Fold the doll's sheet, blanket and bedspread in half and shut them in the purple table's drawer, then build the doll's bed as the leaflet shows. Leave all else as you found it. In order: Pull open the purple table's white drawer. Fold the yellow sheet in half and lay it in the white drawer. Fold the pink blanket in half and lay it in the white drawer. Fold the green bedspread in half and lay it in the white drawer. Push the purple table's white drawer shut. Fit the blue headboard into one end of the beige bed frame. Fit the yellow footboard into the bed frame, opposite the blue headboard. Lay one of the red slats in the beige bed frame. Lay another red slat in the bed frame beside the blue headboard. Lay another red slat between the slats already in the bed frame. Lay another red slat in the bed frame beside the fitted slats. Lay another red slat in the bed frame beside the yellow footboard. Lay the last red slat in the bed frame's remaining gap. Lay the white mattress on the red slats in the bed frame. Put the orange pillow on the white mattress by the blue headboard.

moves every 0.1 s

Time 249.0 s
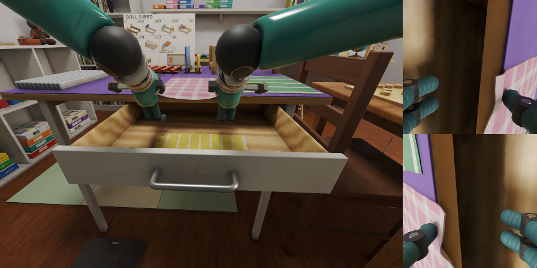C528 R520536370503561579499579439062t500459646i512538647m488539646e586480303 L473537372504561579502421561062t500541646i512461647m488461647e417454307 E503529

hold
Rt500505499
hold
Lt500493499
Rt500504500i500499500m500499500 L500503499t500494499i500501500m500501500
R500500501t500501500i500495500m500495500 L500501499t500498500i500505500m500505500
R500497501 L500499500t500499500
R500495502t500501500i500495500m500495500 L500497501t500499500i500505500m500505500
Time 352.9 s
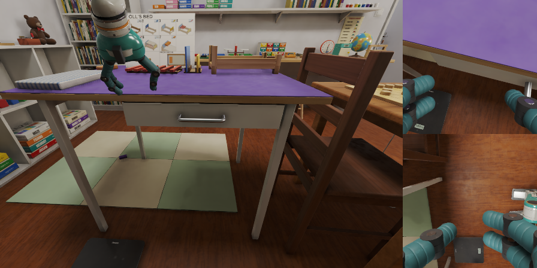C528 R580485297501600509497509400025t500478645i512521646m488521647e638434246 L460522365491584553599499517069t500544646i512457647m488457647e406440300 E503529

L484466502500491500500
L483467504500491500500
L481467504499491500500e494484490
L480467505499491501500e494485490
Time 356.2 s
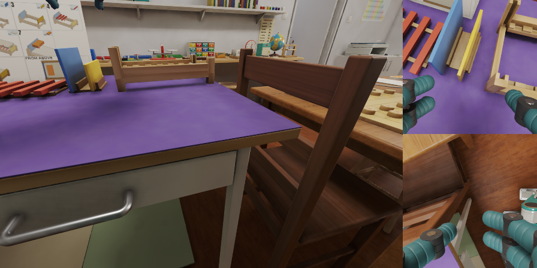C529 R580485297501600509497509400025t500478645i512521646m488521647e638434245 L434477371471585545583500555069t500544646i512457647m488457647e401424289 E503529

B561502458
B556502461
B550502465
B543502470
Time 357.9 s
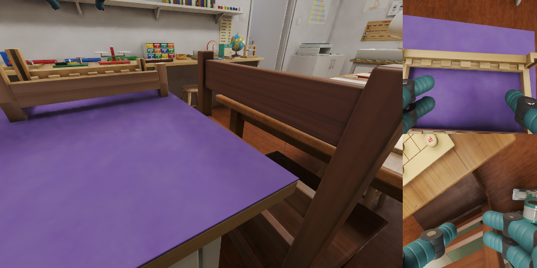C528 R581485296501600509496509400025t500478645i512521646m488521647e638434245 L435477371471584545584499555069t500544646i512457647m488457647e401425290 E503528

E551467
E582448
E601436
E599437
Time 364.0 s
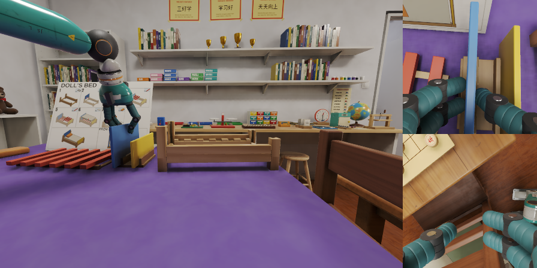C508 R604492246505600507445509417025t500478645i512521646m488521647e626441173 L444513384501591542600500497005t500512646i512489647m488490647e391450307 E534509

Lt500500499i500506500m500501500
Lt500490495i500508497m500509496
Lt500480489i500514493m500516492
Lt500471484i500519489m500521489
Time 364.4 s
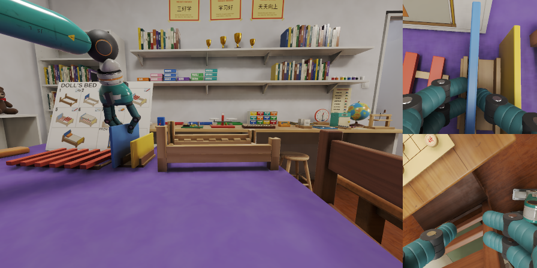C508 R604492246505600507445509417025t500478645i512521646m488521647e626441173 L444513384501591542600500497002t500511645i512491647m488491647e391450307 E534509

Lt500473484
Li500519490m500521489
Lt500474485
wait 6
L500497500
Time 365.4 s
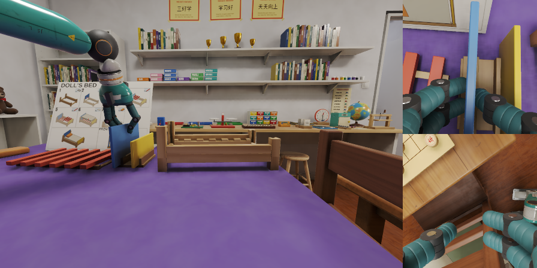C508 R604492246505600507445509417025t500478645i512521646m488521647e626441173 L444513384501591542600501497002t500510645i512491646m488491647e391450307 E534509

L500494500
L500490500
L500486500
L500481500
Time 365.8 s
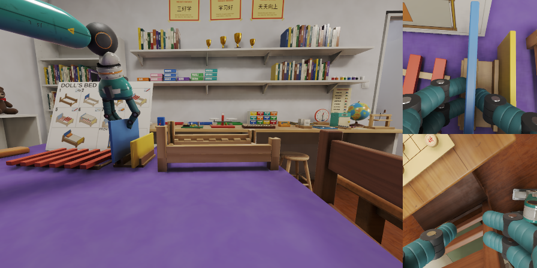C508 R604492246505600507445509417025t500478645i512521646m488521647e626441173 L444508384501591542600500497001t500510645i512491647m488491647e391450307 E534509

L500479500
L501478500
L502478500
L503478500
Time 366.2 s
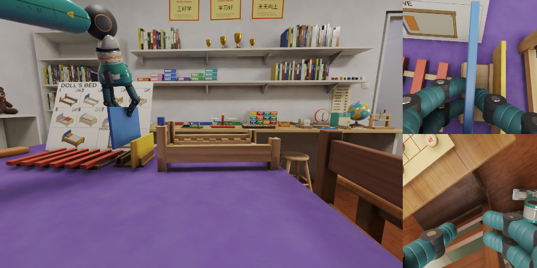C508 R604492246505600507445509417025t500478645i512521646m488521647e626441173 L445500384501591542600500497001t500510645i512491647m488491647e391450307 E534509

L505479500
L508479501
L510479502500499500500
L511481501
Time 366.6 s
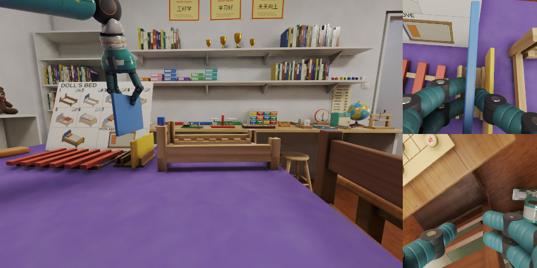C508 R604492246505600507445509417025t500478645i512521646m488521647e626441173 L448490385501591542600500498001t500510645i512491647m488491647e393448309 E534509

L512484501500499500500
L514485501500499500500i500520489
L517486501500499500500
L519487501500498500500
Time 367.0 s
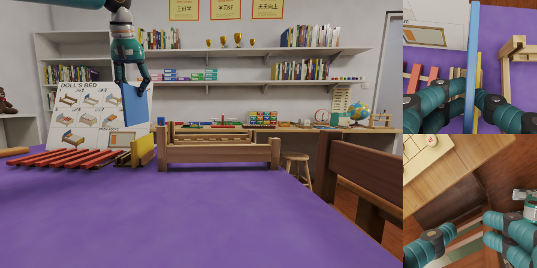C508 R604492246505600507445509417025t500478645i512521646m488521647e626441173 L455484385500591542600500500001t500510645i512491646m488491647e397446313 E534509

L521488501
L521492501500499500500
L521495501500499500500
L521498501
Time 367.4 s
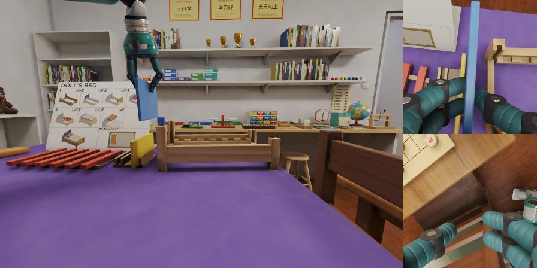C508 R604492246505600507445509417025t500478645i512521646m488521647e626441173 L462481386499591542600500501001t500510645i512491646m488491647e403443318 E534509

L522499501501499500500
L522500501e515491508
L521500500500499500500
L519499500
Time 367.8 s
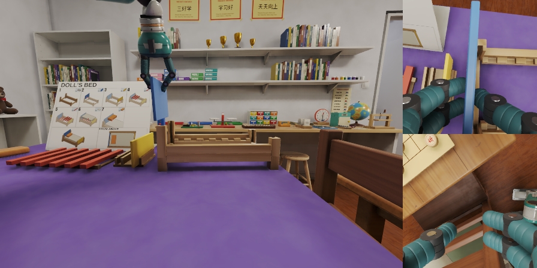C508 R604492246505600507445509417025t500478645i512521646m488521647e626441173 L473480386499591542600500503001t500510645i512491646m488491647e410439322 E534509

L515502499
L511502499
L507502500
hold
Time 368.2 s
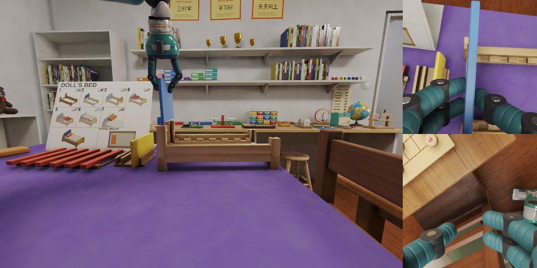C508 R604492246505600507445509417025t500478645i512521646m488521647e626441173 L477481386498591542600500503001t500510645i512491646m488491647e413438324 E534509

hold
hold
L500500499500499500500
L500501499500498501500
L499502500500499502500
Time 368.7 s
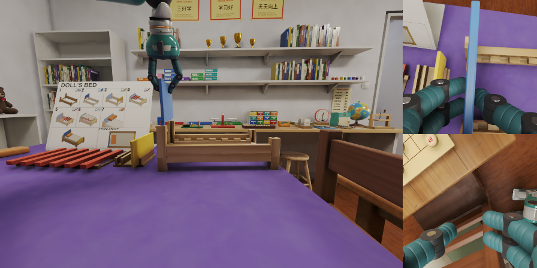C508 R604492246505600507445509417025t500478645i512521646m488521647e626441173 L477482386498591542600501504001t500510645i512491646m488491647e414438324 E534509

L499502500500499502500
L499502500500498502500
hold
hold
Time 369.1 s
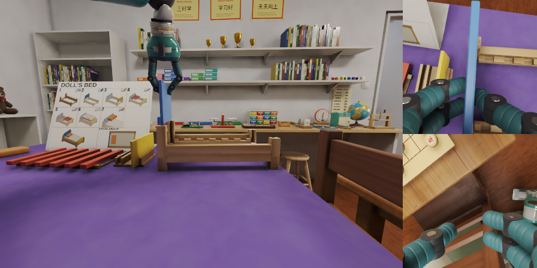C508 R604492246505600507445509417025t500478645i512521646m488521647e626441173 L476482386494591542600503506001t500510645i512491646m488491647e415438325 E534509

Lt500475486
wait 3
L500501500
L500501500500500501500
L500502500499500501500
L501503500
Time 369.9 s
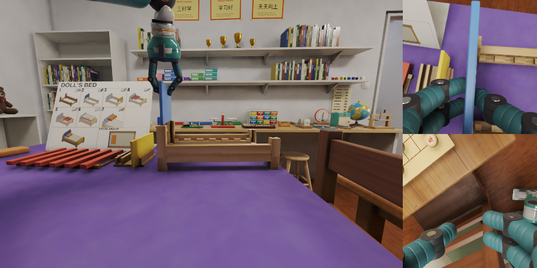C508 R604492246505600507445509417025t500478645i512521646m488521647e626441173 L477483386494591541600504506001t500510645i512491646m488491647e415438325 E534509

L500505500
L500505500
L500505499
L500505499
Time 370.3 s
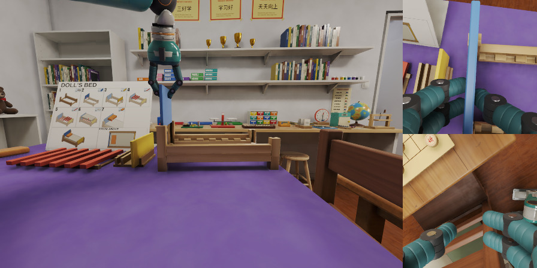C508 R604492246505600507445509417025t500478645i512521646m488521647e626441173 L477486386494591541600504506001t500510645i512491646m488491647e415438325 E534509

L499506500
L499506500
L500506500
L501505500
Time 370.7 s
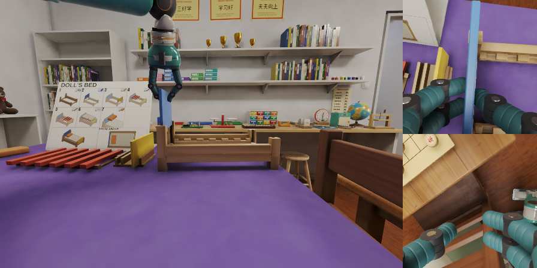C508 R604492246505600507445509417025t500478645i512521646m488521647e626441173 L477488386494591541600504506001t500510645i512491646m488491647e415439325 E534509

L500505500
L500505500
L500506500
L500506500
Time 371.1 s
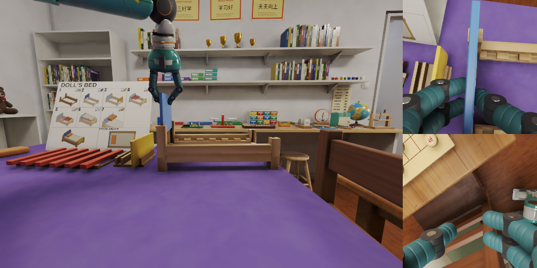C508 R604492246505600507445509417025t500478645i512521646m488521647e626441173 L477491386494591541600504506001t500510645i512491646m488491647e415439325 E534509

L500506500
L500505500
L500505499
L500505499
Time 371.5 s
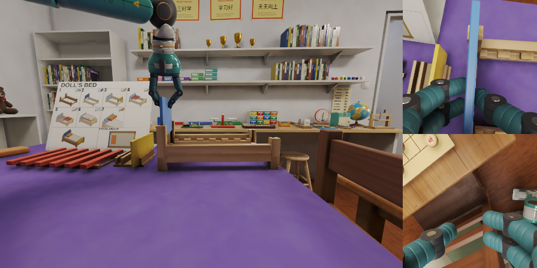C508 R604492246505600507445509417025t500478645i512521646m488521647e626441173 L477493386494591541600504506001t500510645i512491646m488491647e415440326 E534509

L500506500
L500506500
L500506500
L500505500
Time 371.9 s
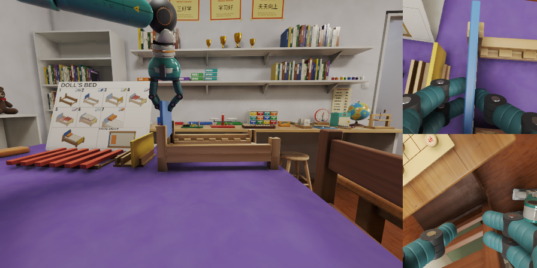C508 R604492246505600507445509417025t500478645i512521646m488521647e626441173 L477496386494591541600504506001t500510645i512491646m488491647e415440326 E534509

L500505499
L500505499
L500506500m500522488
L500506500
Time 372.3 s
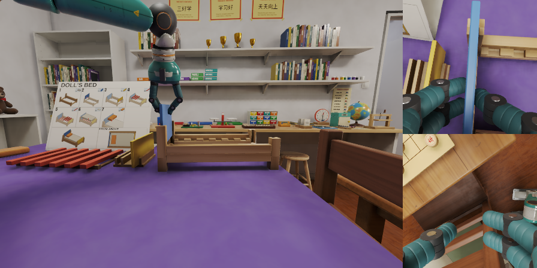C508 R604492246505600507445509417025t500478645i512521646m488521647e626441173 L477498386494591541600504506001t500510645i512491646m488491647e415441326 E534509

L500505500
L500505500
L500505500
L500506500
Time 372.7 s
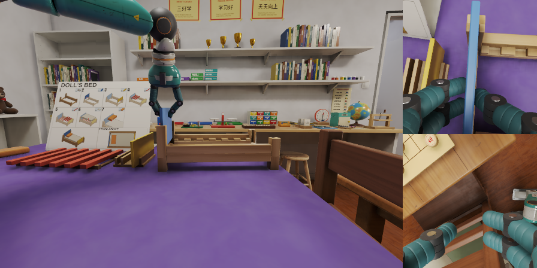C508 R604492246505600507445509417025t500478645i512521646m488521647e626441173 L477501386494591541600504506001t500510645i512491646m488491647e415441326 E534509

L500506500
L500506500
L500505499
L500505499
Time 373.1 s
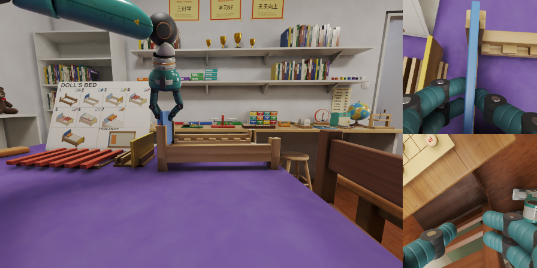C508 R604492246505600507445509417025t500478645i512521646m488521647e626441173 L477503386494591541600504506001t500510645i512491646m488491647e415442326 E534509

L500505500
L500505500
L500505500
L500504500
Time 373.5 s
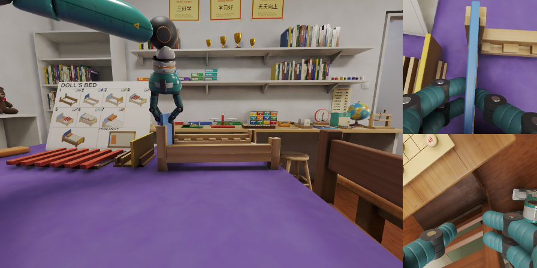C508 R604492246505600507445509417025t500478645i512521646m488521647e626441173 L477505386494591541600504506001t500510645i512491646m488491647e415442327 E534509

L500500500
hold
L500500500
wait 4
L499501500
L499502500
L500503500
hold
L500504500
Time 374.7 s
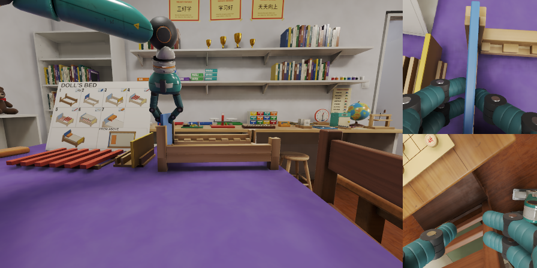C508 R604492246505600507445509417025t500478645i512521646m488521647e626441173 L477505386494591541600504506001t500510645i512491646m488491646e415443327 E534509

hold
hold
L499503500
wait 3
L500503500499500501500
hold
hold
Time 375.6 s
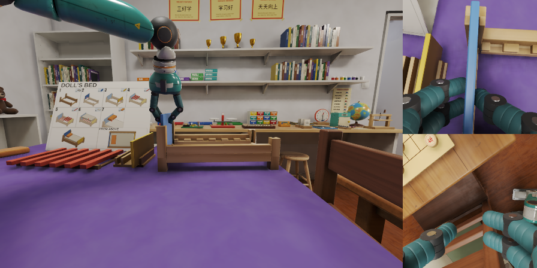C508 R604492246505600507445509417025t500478645i512521646m488521647e626441173 L477505386493591541600505506001t500510645i512491646m488491646e415442327 E534509

hold
L500500500500500500500
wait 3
L500500500
hold
Lt500476487i500521489
hold
Lt500483492i500515493m500516493
Lt500495498i500505498m500505498
Lt500501500i500499500m500499500
Lt500502500i500498500m500498500
Lt500503500i500497500m500497500
Lt500504500i500496500m500495500
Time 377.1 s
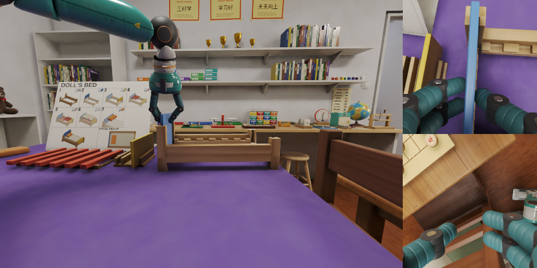C508 R604492246505600507445509417025t500478645i512521646m488521647e626441173 L477505386493591541600505506007t500513645i512489647m488489647e415442327 E534509

Lt500511500i500490500m500489500
Lt500508500m500491500
hold
Li500497500
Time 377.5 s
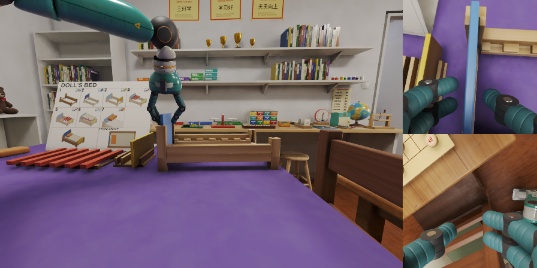C508 R604492246505600507445509417025t500478645i512521646m488521647e626441173 L477505386493591541600505506025t500522645i512480647m488480647e415442327 E534509

hold
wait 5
L499496500
L499492500
L499484500
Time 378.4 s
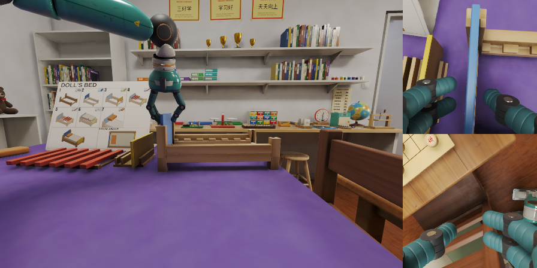C508 R604492246505600507445509417025t500478645i512521646m488521647e626441173 L476503386493591541600505506026t500522645i512479647m488479647e415442326 E534509

L499479500
L496479500500501499500
L492484499500501498500
L482488499502502497500
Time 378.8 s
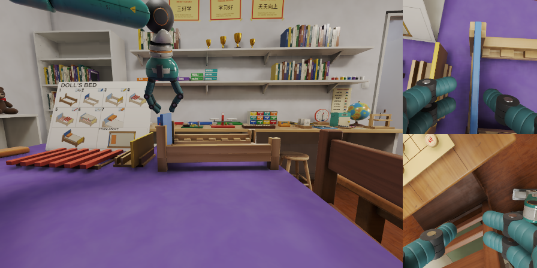C508 R604492246505600507445509417025t500478645i512521646m488521647e626441173 L475495386495591541600503505026t500522645i512479647m488479647e412441325 E534509

L475492498503504497500
L475499498503504498500
L478507498502503499500
L481516497502502500500
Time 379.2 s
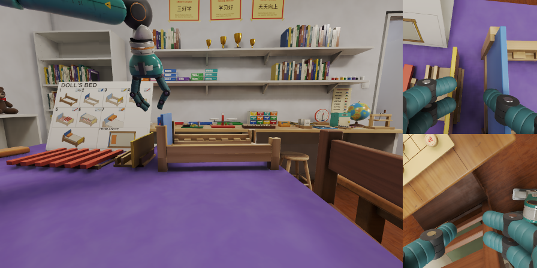C508 R604492246505600507445509417025t500478645i512521646m488521647e626441173 L465494385500589545600500500026t500522645i512479647m488479647e402445318 E534509

L483521497502502500500
L486524498501502500500
L490525499
L493525499500501500500
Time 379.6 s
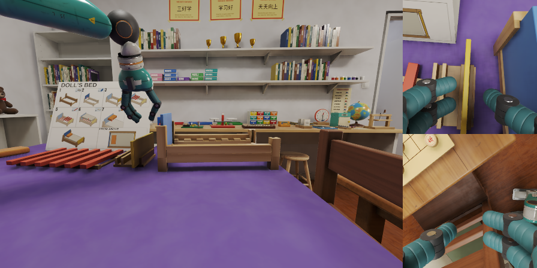C508 R604492246505600507445509417025t500478645i512521646m488521647e626441173 L459504384501589546600500498026t500522645i512479647m488479647e397447314 E534509

L496523500
L498518500
L499512500
L500506500
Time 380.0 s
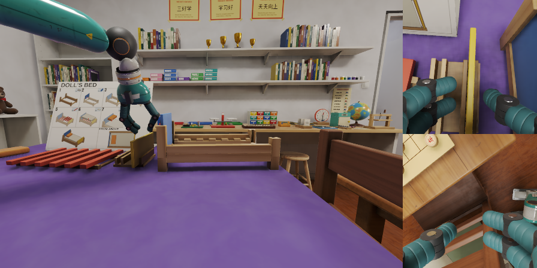C508 R604492246505600507445509417025t500478645i512521646m488521647e626441173 L458512384501589546600500497026t500522645i512479647m488479647e397448313 E534509

hold
hold
hold
L500503500
L500507500501501500500
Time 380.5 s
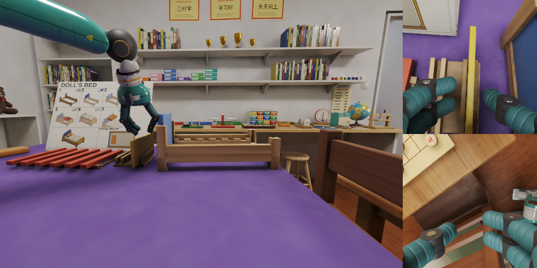C508 R604492246505600507445509417025t500478645i512521646m488521647e626441173 L458513384502589546600500497026t500522645i512479647m488479647e397448314 E534509

L500511500
L499513500
L500514500
L500513500
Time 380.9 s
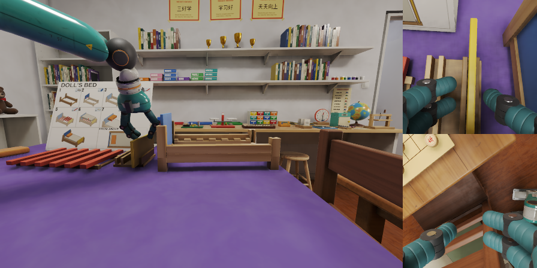C508 R604492246505600507445509417025t500478645i512521646m488521647e626441173 L458518384502588547600500496026t500522645i512479647m488479647e398448314 E534509

L500511500
L500509500
hold
L500502500
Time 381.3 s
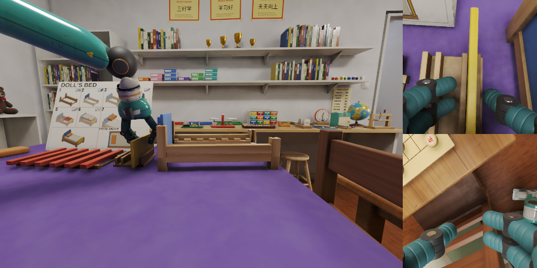C508 R604492246505600507445509417025t500478645i512521646m488521647e626441173 L458522384502588547600500496026t500522645i512479647m488479647e398448315 E534509

hold
hold
Lt500495500i500505500m500506500
hold
Lt500495500i500505500m500506500
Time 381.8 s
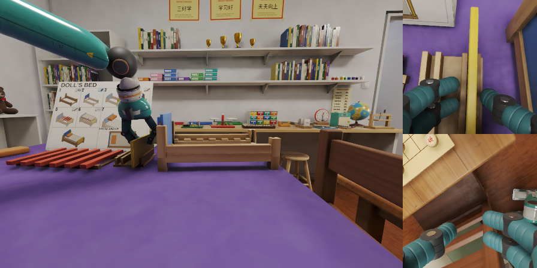C508 R604492246505600507445509417025t500478645i512521646m488521647e626441173 L458522384502588547600500496018t500518645i512482647m488483647e398448315 E534509

Lt500495500i500505500m500506500
Lt500495500i500505500m500506500
Lt500495500i500505500m500506500
Lt500495500i500506500m500506499
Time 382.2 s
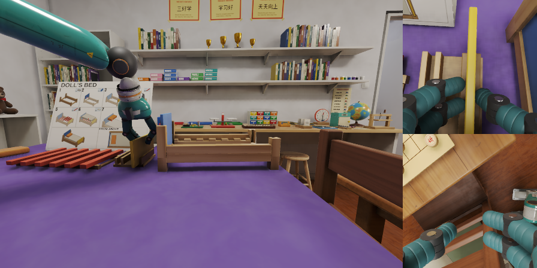C508 R604492246505600507445509417025t500478645i512521646m488521647e626441173 L458522384502588547600500496007t500513646i512488647m488489647e398448315 E534509

Lt500495500i500505500m500506499
Lt500500499i500506500m500501499
Lt500494497i500504498m500505498
Lt500484492i500511494m500513494
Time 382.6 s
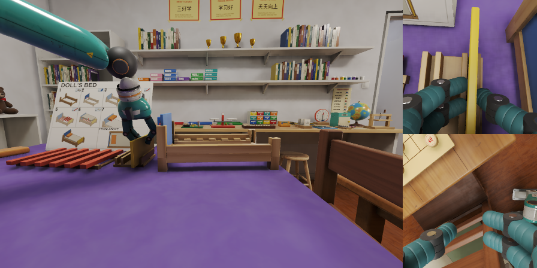C508 R604492246505600507445509417025t500478645i512521646m488521647e626441173 L458522384502588547600500496004t500512645i512491647m488491647e398448315 E534509

Lt500474486i500517491m500519491
Lt500473484i500519489m500521489
Lt500474485
Li500520490
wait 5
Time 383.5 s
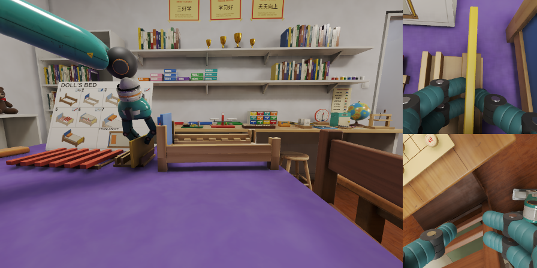C508 R604492246505600507445509417025t500478645i512521646m488521647e626441173 L458522384502588547600500496002t500510645i512491646m488491646e398448315 E534509

L500498500
L500495500
L500490500
L500486500
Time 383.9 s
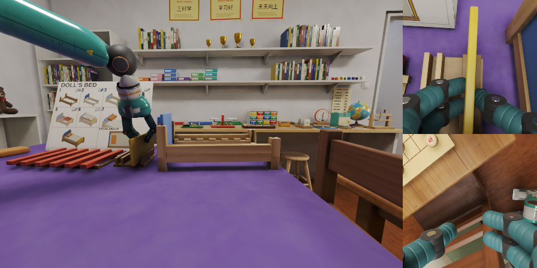C508 R604492246505600507445509417025t500478645i512521646m488521647e626441173 L458521384502588547600500496002t500510645i512491646m488491646e398448315 E534509

L501480500
L500476500
L500471500
L500468500
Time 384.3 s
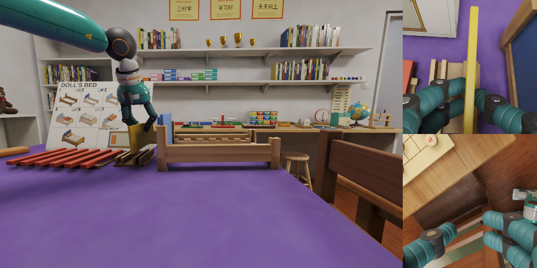C508 R604492246505600507445509417025t500478645i512521646m488521647e626441173 L458510384502588547600500496002t500510645i512491646m488491646e397447313 E534509

L501466501
L502466501500499500500
L503467500
L505469500500499501500
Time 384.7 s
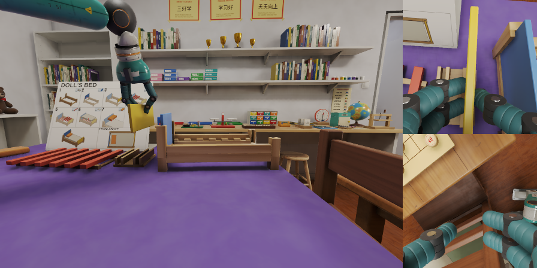C508 R604492246505600507445509417025t500478645i512521646m488521647e626441173 L458495384502588547600500497002t500510645i512491646m488491646e397446313 E534509

L510470501
L517471502
L523476502500499500500
L527482502e521490515
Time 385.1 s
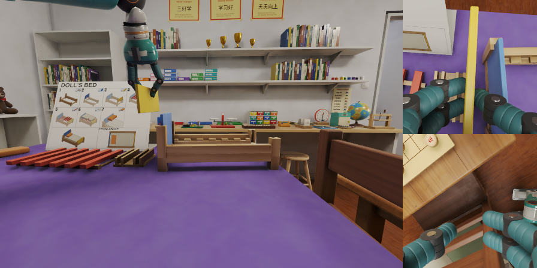C508 R604492246505600507445509417025t500478645i512521646m488521647e626441173 L465484385501588547600500498002t500510645i512491646m488491646e402444317 E534509

L529489502500499501500e523488515
L531492502501499501500e525488515
L534496501500499501500e527489515
L535498501500499500500
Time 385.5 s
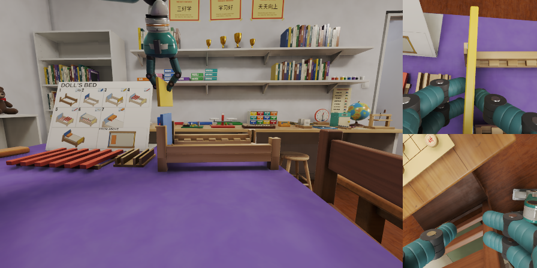C508 R604492246505600507445509417025t500478645i512521646m488521647e626441173 L476480386499588547600501499002t500510645i512491646m488491646e413439324 E534509

L535499501500499500500
L533500501
L533501501501499500500
L533503501
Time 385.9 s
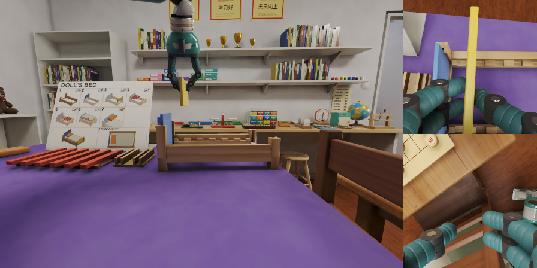C508 R604492246505600507445509417025t500478645i512521646m488521647e626441173 L493480386498588547600502501002t500510645i512491646m488491646e425436330 E534509

L533505501500499500500
L533506501
L533507501500499501500e532496507
L533507501e532495505
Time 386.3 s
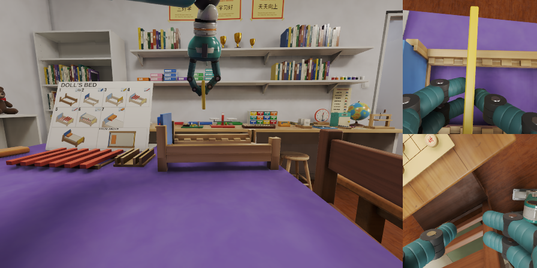C508 R604492246505600507445509417025t500478645i512521646m488521647e626441173 L505482387497588547600502502002t500510645i512491646m488491646e439435334 E534509

L532507501
L532509501
L532510502
L532509502501499500500
